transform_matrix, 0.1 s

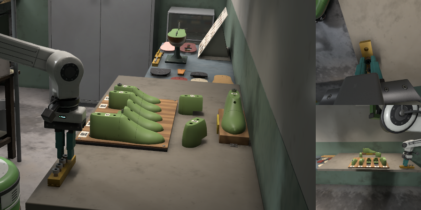R 752 71 45, 0 0 -100, 63 78 0, 15. Base. Camera 1854 -397 566, -79 53 -31, 55 84 5
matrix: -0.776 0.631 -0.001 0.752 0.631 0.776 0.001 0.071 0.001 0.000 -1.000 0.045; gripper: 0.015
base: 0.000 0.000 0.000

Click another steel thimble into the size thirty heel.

matrix: -0.776 0.631 0.000 0.750 0.631 0.776 0.002 0.073 0.001 0.001 -1.000 0.061; gripper: 0.000
